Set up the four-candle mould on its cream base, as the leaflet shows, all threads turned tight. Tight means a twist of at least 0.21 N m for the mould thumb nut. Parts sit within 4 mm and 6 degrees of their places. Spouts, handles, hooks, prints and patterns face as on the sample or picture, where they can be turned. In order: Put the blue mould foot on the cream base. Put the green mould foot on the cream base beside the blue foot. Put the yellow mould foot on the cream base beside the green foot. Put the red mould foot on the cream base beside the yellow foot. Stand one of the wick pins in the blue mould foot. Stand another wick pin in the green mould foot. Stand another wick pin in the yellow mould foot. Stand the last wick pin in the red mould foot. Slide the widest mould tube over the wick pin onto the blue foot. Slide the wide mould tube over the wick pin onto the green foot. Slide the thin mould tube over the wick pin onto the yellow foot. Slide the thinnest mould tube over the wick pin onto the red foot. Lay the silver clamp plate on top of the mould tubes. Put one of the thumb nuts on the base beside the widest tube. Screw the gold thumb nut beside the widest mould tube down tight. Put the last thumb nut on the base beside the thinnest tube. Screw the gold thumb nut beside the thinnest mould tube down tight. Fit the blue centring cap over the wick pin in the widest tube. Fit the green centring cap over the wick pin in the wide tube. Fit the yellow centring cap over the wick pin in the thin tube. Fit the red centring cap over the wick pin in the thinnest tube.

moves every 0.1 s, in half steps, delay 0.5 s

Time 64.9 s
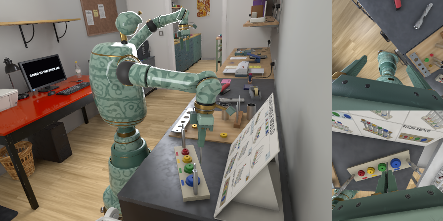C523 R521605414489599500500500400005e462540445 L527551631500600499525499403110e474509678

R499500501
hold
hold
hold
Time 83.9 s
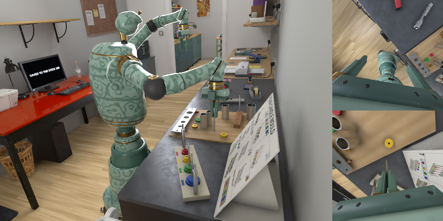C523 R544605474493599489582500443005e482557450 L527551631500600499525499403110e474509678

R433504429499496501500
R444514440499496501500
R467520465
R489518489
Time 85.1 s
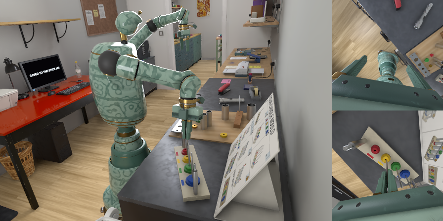C523 R512609439492599485586500450005e448531446 L527551631500600499525499403110e474509678

R494510503501500499500
R496514501
R497514500
R500516500
R500520500
R499520501
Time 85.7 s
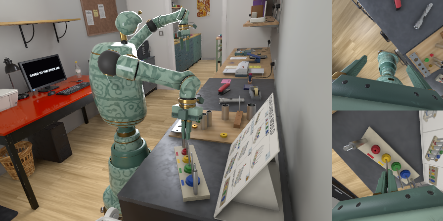C523 R512610439492599485586500450005e448531446 L527551631500600499525499403110e474509678

R497518500
R497510500
hold
R500500500
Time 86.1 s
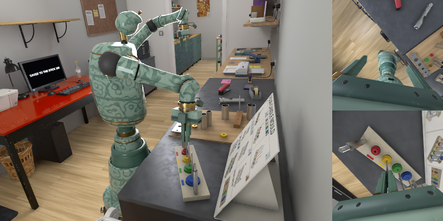C523 R512614439492599486586500449005e449532446 L527551631500600499525499403110e474509678

hold
R500500500500500500517
hold
hold
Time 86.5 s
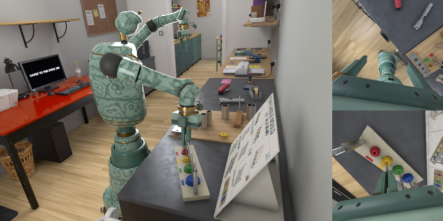C523 R512617439492599486586499449005e450533446 L527551631500600499525499403110e474509678

hold
hold
hold
hold
R500470500
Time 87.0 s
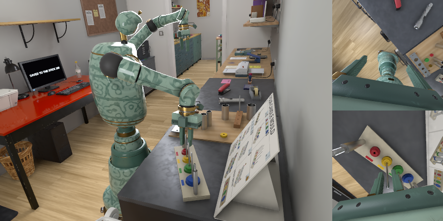C523 R512617439492599486586500449022e450533446 L527551631500600499525499403110e474509678

R501440504500498500500e484486504
R511424517500492500500e487486504
R529424534503484500500e506492503
R547450555503474500500e530506498
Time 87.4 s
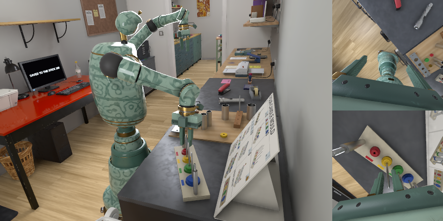C523 R512617439492599486586500449022e450533446 L527551631500600499525499403110e474509678

R559482571501466501503e551524494
R564498577501462501500e564538492
R564502577501462499500e566548495
R564504577501464499500
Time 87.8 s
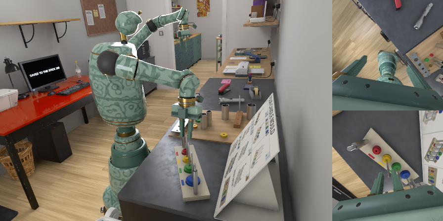C523 R513607441493599486588499452022e448530446 L527551631500600499525499403110e474509678

R565504580503464500500
R565504580503462500500
R564502577503462500500
R563502576501464499500
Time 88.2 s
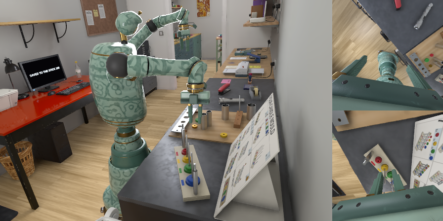C523 R525600455496599486597500474025e457535445 L527551631500600499525499403110e474509678

R563502579501464499503
R563502579503462500500
R563502579503462500500
R562502577501464499500
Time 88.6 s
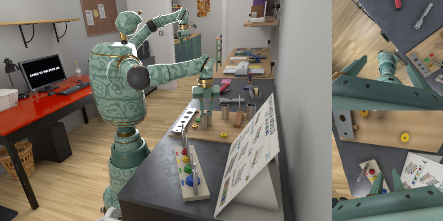C523 R540601474500599486600500506025e479553448 L527551631500600499525499403110e474509678

R562502577500464500500
R562504577500462500500e564518569
R562504577503462500503e559510569
R562502577503464500500e553504572
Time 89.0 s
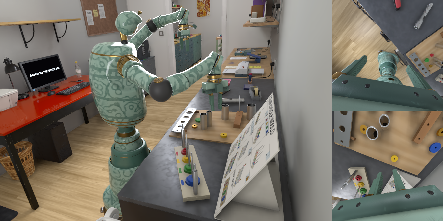C523 R555601491504599489594500534028e497566459 L527551631500600499525499403110e474509678

R562502577501464499500e550502577
R562502577501464499500
R562504577503462500500
R563502576503462500500
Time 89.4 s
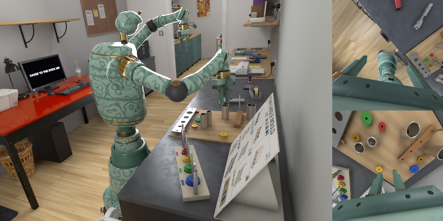C523 R569602508506599491581501559028e511570475 L527551631500600499525499403110e474509678

R562504574500464500500
R554512567500468500500
R543522556501474499500
R526524531500484497500
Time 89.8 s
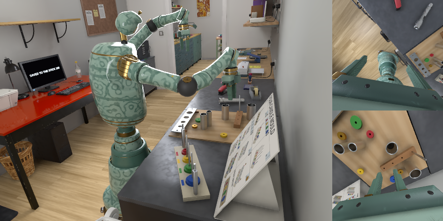C523 R582602525507600494561500579031e522571494 L527551631500600499525499403110e474509678

R511522506
R504514496
hold
hold
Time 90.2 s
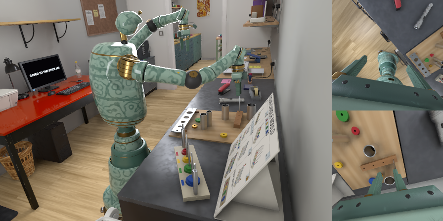C523 R595604542507600497539500592031e528568516 L527551631500600499525499403110e474509678

hold
hold
hold
hold
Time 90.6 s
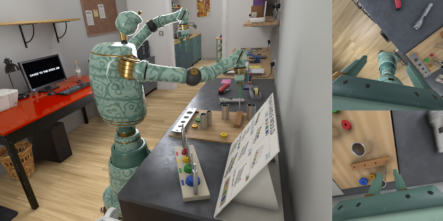C523 R597607544508600497535500594031e528568518 L527551631500600499525499403110e474509678

R494512500
R490526499
R493528499
R497526500
R499526501
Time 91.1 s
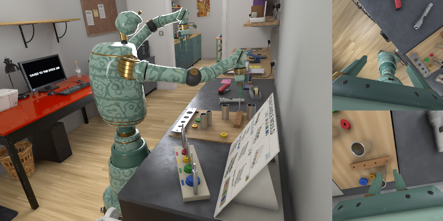C523 R597608544508600497535500594031e528568517 L527551631500600499525499403110e474509678

R499524501
R499514499
hold
hold
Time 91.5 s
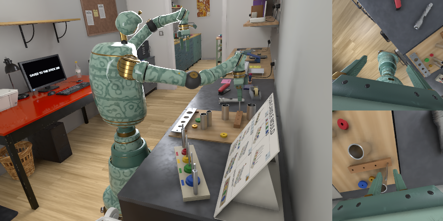C523 R596613544508600497535500594031e527572516 L527551631500600499525499403110e474509678

R497498500500500500469
hold
hold
R500498500
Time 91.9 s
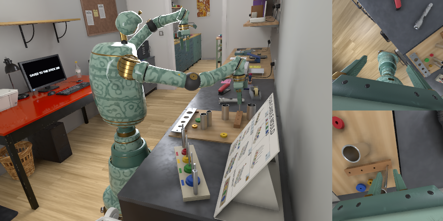C523 R596617544508600497535500594031e526574516 L527551631500600499525499403110e474509678

hold
hold
R497478500
R496458499
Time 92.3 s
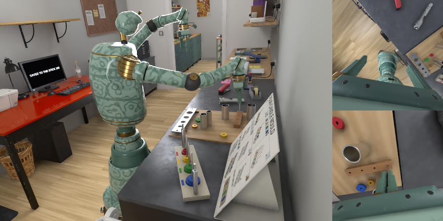C523 R596617544508600497535500594005e526574516 L527551631500600499525499403110e474509678

R489448492
R479452479
R457468452501500501500
R434488430
R423498416
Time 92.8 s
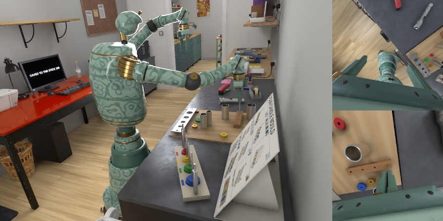C523 R596613544508600497535500594005e526572516 L527551631500600499525499403110e474509678

R420498416
R420498419501500504500
R420498419
R420498416501500504500
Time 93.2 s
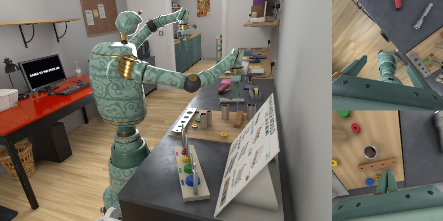C523 R589606537509600497535500594005e525573507 L527551631500600499525499403110e474509678

R420498416
R420498416
R421496417501500504500
R420496416
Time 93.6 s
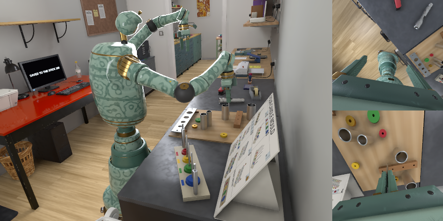C523 R570605517508600498535499594005e511576477 L527551631500600499525499403110e474509678

R420498416500500503500
R421496417500500503500
R423492419500498503500
R423492419
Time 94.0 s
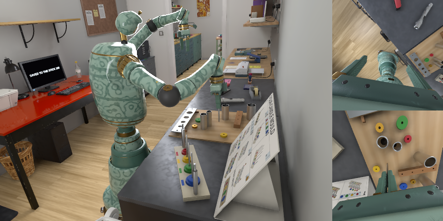C523 R553605498507600498535499594005e493569458 L527551631500600499525499403110e474509678

R423494416
R421496415501502501500
R423498419
R430504426500500503500
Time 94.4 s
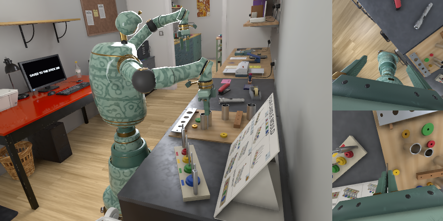C523 R538605483505600498535500594005e476550447 L527551631500600499525499403110e474509678

R440512438
R466520464
R487520487
R499512499
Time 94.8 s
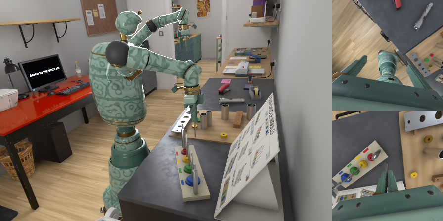C523 R522605465505600499535499594005e456524449 L527551631500600499525499403110e474509678

hold
hold
hold
hold
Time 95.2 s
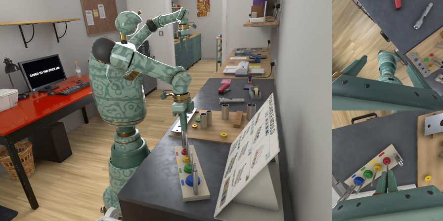C523 R512609454504600499535499594005e445520450 L527551631500600499525499403110e474509678

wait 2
R499506499
R497514497
R499514499
R500514500499500499500
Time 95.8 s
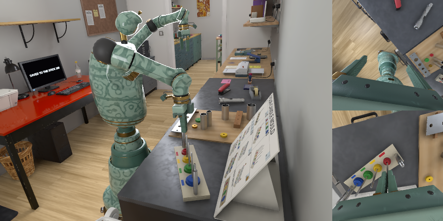C523 R512609454504600499535500594005e445521450 L527551631500600499525499403110e474509678

R500516500
R499520501
R499520501
R499520499
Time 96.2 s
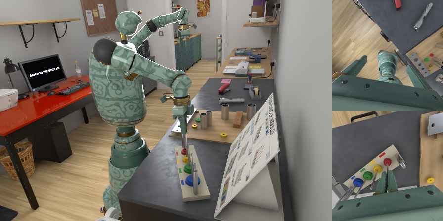C523 R511611453504600499535500594005e445521450 L527551631500600499525499403110e474509678

R499512499
hold
hold
R500498500500500500517
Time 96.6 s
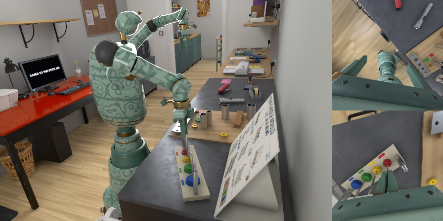C523 R511615454505600498535500594005e447523449 L527551631500600499525499403110e474509678

hold
hold
hold
hold
hold
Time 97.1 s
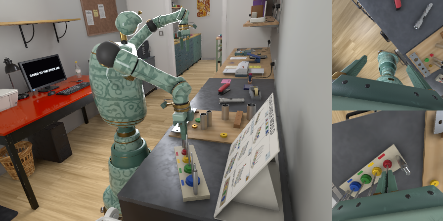C523 R511617454505600498535500594005e448524449 L527551631500600499525499403110e474509678

hold
R500472500e486496503
R503442503500500500503
R514424514
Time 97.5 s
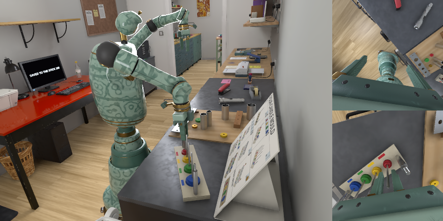C523 R512617454505600498535500594022e448524449 L527551631500600499525499403110e474509678

R534424528500500497503
R558454546499500496500
R578488560497500494504
R588506567497500492500
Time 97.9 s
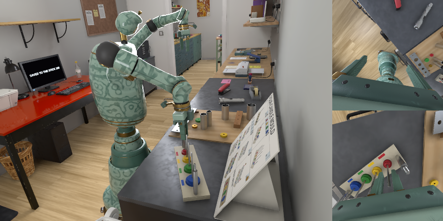C523 R512613453505600498535500594022e445522449 L527551631500600499525499403110e474509678

R588508570498500490504
R588508570498500490500
R587508571497500492504e588618491
R581508566499500493500e591670502
